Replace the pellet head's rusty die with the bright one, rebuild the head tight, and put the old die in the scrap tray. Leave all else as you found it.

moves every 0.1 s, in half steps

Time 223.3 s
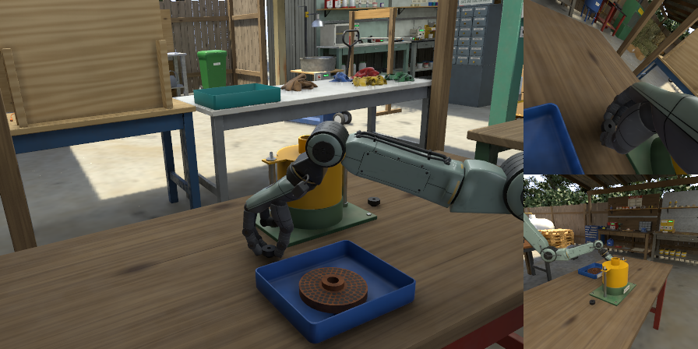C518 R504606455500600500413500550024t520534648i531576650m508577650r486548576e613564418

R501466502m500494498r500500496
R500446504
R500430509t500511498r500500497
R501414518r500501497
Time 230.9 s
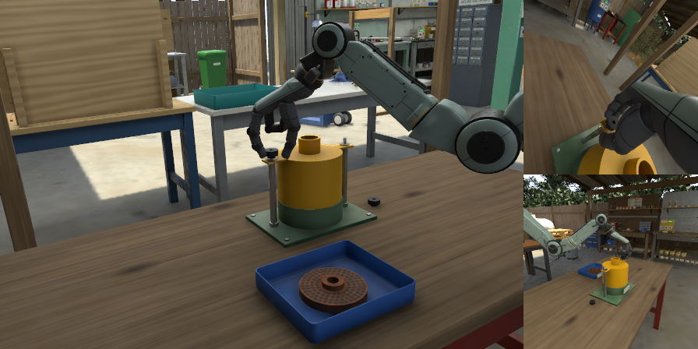C518 R510562488499600500409499541038t521532648i533589651m509589651r486549580e603548441

R480504566499484498500t499499500i498492499m499490498
R449500510500482500500i499494499m500498500
R442498450502482499500i500499500m500500501
R465500417502486499500m500502500
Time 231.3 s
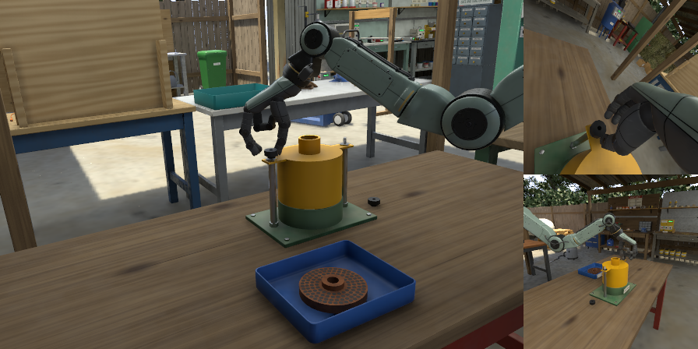C518 R504563495500600500405500530031t518530648i531581650m508580650r486549580e598541446

R502498409m500501500
R529500438499498503500t515513500
R553502496
R553502550t501502500
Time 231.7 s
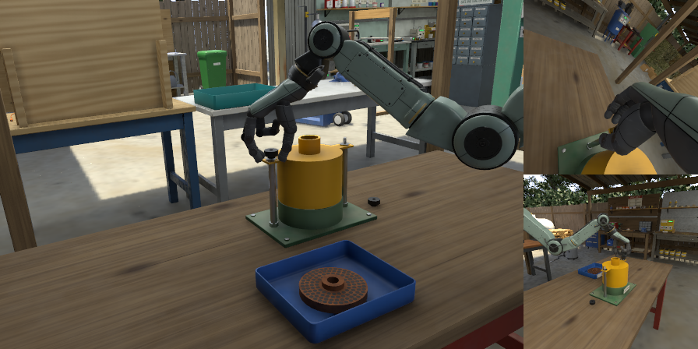C518 R508563481500600501403499524032t521531648i531581650m508583650r486549580e602548440

R534502589t498500500
R504504594m498489498
R473504563m498490497
R451500507500504500500i498494499m500498500
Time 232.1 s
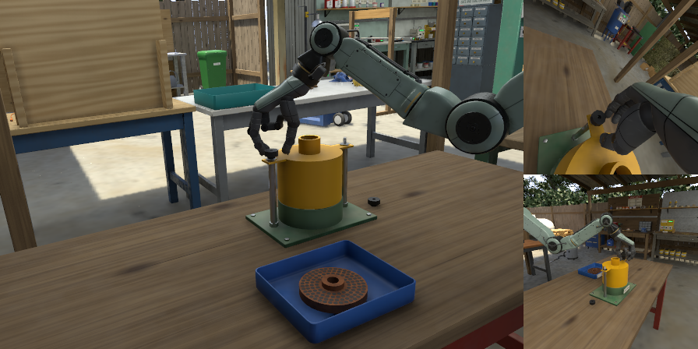C518 R508563497500600499403500524031t519531648i531582650m508581650r486549580e601542448

R447498447i500499499
R468500415m500502501
R505500410t508503501i500501500m500501500
R513500426t517512501
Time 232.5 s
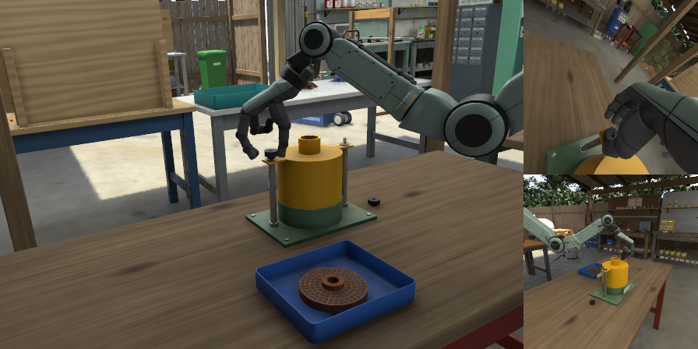C518 R503562484499600500403500525037t515525649i531581649m508581650r486549580e599544441

R508502466502500499500
Rt501502499
R504500507t498500500
R503500505t498499500
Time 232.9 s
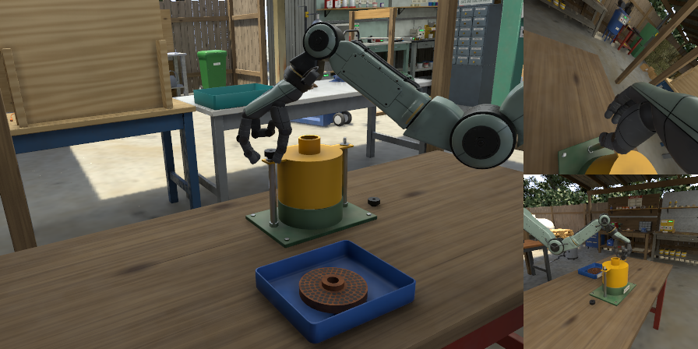C518 R504563480500600501403500525031t521532649i530582650m508581650r486549580e600547438

hold
hold
R499500498
hold
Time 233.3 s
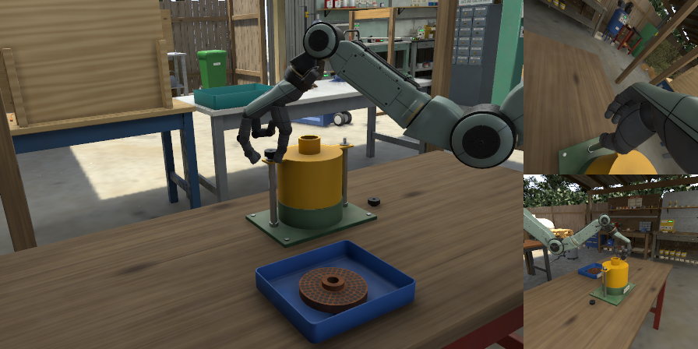C518 R504563479500600500403500525032t520531649i530582650m508581650r486549580e600547439

hold
R529500518
R555500540
R544500570
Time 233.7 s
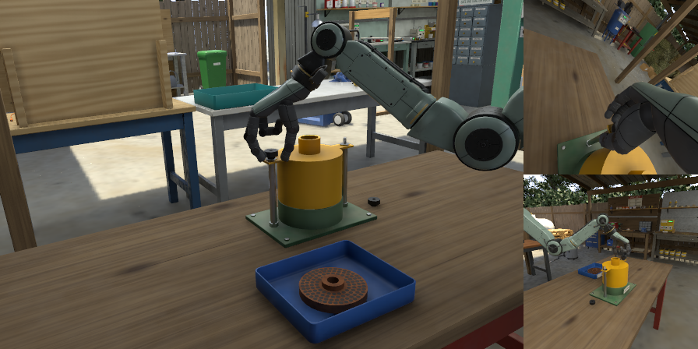C518 R509563483499600500403499524036t520531649i530582650m510589652r486549580e603549440

R518502593499502498500m498492498
R486504577m498484497
R460504536i498491499m499495499
R446500473m500499500
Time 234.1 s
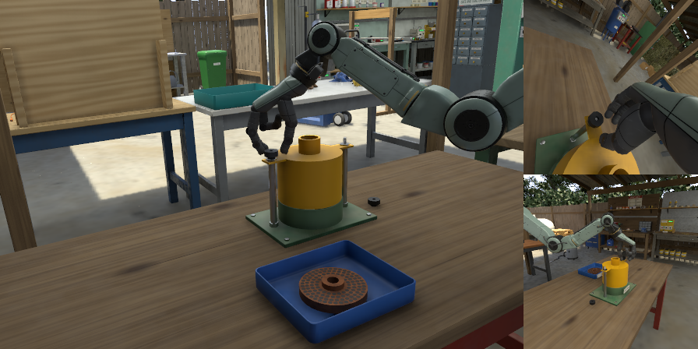C518 R507563497500600499403500525031t520531649i530582650m508580650r486549580e600541448

R451500424i500499500m500502500
R485500412
R517500417t514509500
R539502464t512513499i500501500
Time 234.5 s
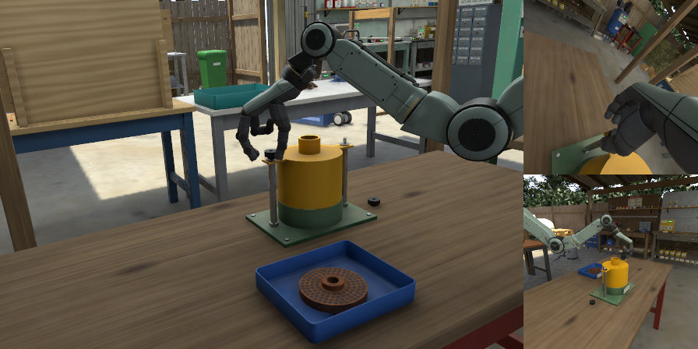C518 R504563482500600500403500525034t518528649i530581650m508581650r486549580e600546440

R554502522t502503499
R542500571t499500500
R521502598m499494499
R489506579i500499500m498486497
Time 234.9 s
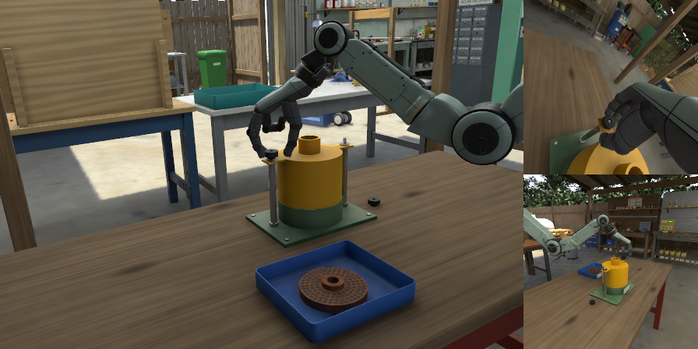C518 R510562489499600500403499524038t520532648i532588651m509589651r486549580e603546445

R460504536i498491499m500495499
R444498474m500499500
R451498424i500499500m500501500
R485500412i500501500
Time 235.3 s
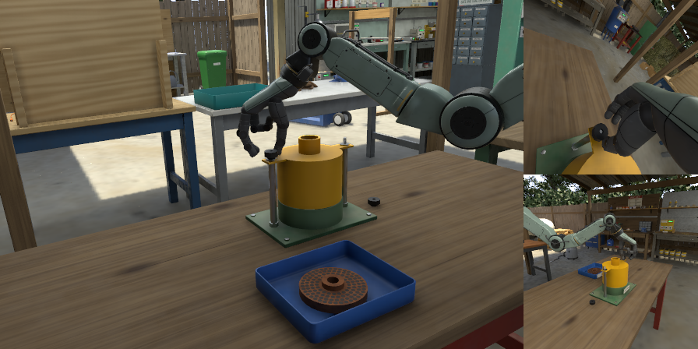C518 R503563493500600500403500525034t512528648i530581650m508580650r486549580e598541445

R517500417t514508500m500501500
R539502464t512513499
R553504521t502503500
R542502571
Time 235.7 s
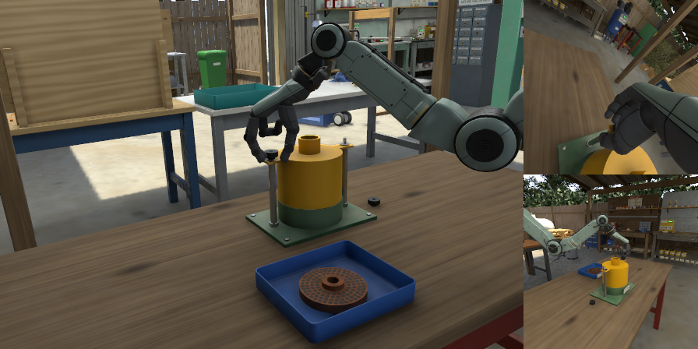C518 R508563481500600501403499525032t522532648i530582650m508582650r486549580e603549440

R521502598t498499500
R487504580m497486497
R461502545i498492499
R448498476m500499500
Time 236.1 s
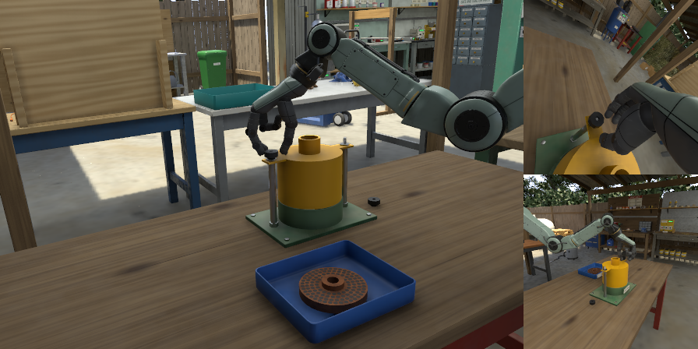C518 R507563497500600499403500525031t520531648i530582650m508580649r486549580e600541448

R453498425i500499500
R484500410
R515500413m500501500
R539500448t520506502
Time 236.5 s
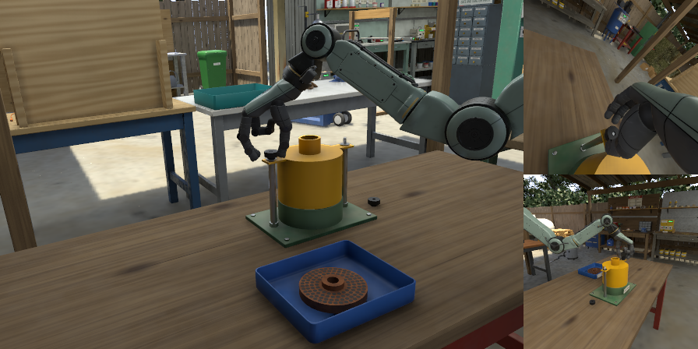C518 R504563486500600500403500525038t504524647i531581650m508581650r486549580e600546440

R552500510t510505500
R540502567t502501500
R521504603
R491504594t498499500m497489498
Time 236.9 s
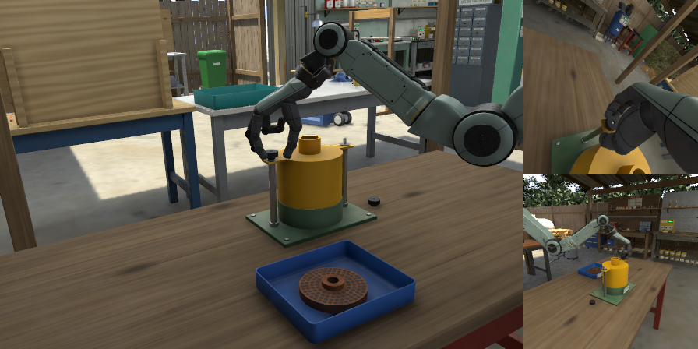C518 R510563489499600500403499523037t521531648i533587651m509587651r486549580e603546444

R468502554m499492498
R475498484m500498500
R495498438m500501500
R503500448
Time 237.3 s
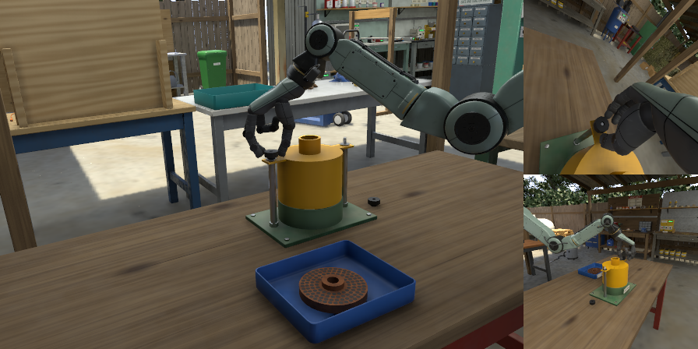C518 R506564493500600499403500525031t519531648i531581650m508580650r486549580e601544445

R502500483
R499500503
hold
R499500498
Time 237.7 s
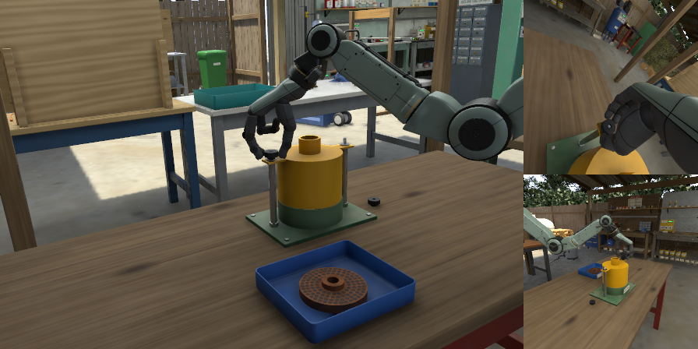C518 R507564489500600500403500525032t519530648i531581650m508582650r486549580e601545443

hold
hold
R501500502
hold
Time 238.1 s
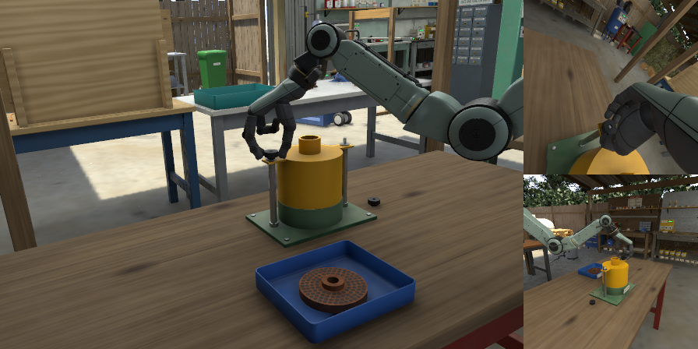C518 R507563489500600500403500525032t519530648i531581650m508582650r486549580e601545443

hold
hold
Rt500503500i500496500m500497500
R500500500500502500500t500504500i500494500m500495500
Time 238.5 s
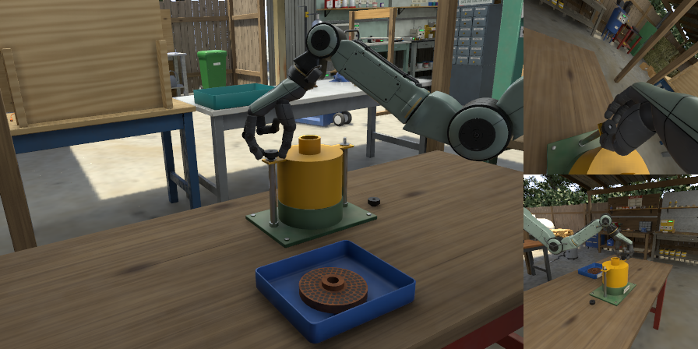C518 R507563489500600500403500525031t519531648i531581650m508581650r486549580e601545443

R500500500500504500500t500504500
R500500500500506500500t500499500i500494500m500495500
R500500500500508500500t500501500i500499500m500499500
R500500500500510500500t501507499i500496499m500497499r500500499
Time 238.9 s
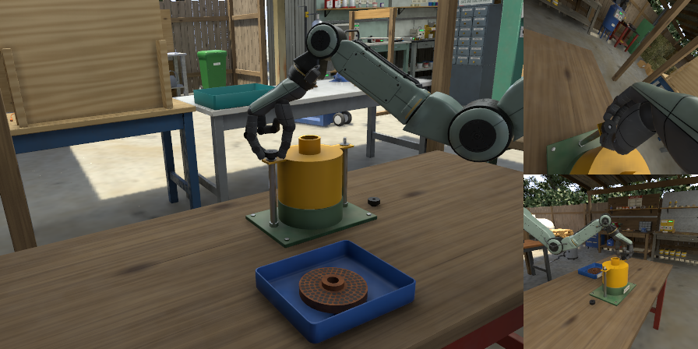C518 R506563489500600500404500530026t519531649i531575651m508577650r486549580e601545443

R502500499500524500500t502515497i499494498m500495498r500500496
R502500499500540500500t502519495i499492497m500493497
R499500498500558500500m500492497r500500496
R500500500502574499500t505518495i498490497m499490496r500500497
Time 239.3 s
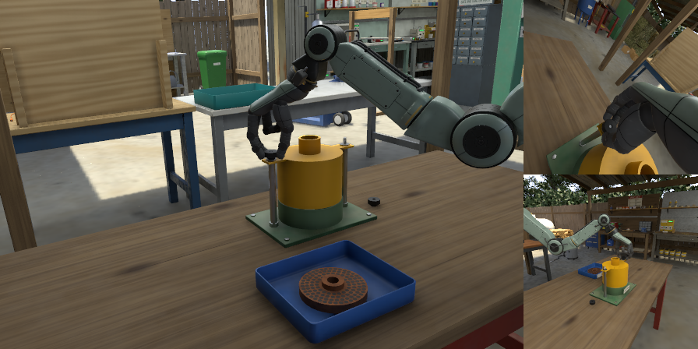C518 R507563488500600499414500551023t516534648i531574650m509578650r486549576e600547438

R501498502502580499500t508518496i498491498m499489496r500500497
R501498502502582499500t511517496i498492498m499487496r500500497
R502500503501582497500t512518496r500501497
R506500503499582498500
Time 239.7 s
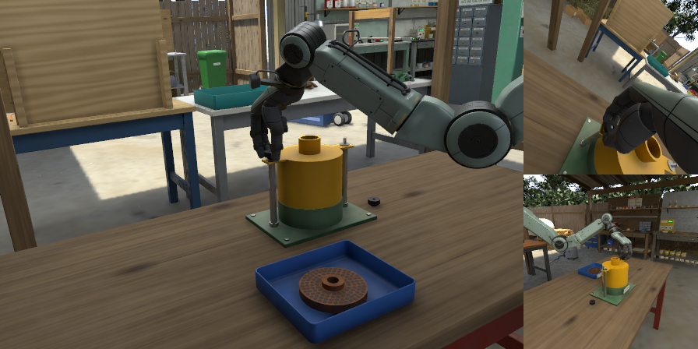C518 R506563488500600500465500594022t514535648i531571650m509580651r486549572e593543431

R506498503500574500500t511518495i498495498m498486494r500501497
R505500502501544497500
R510498501501516497500t508516495m498485493r500501497
R512498500
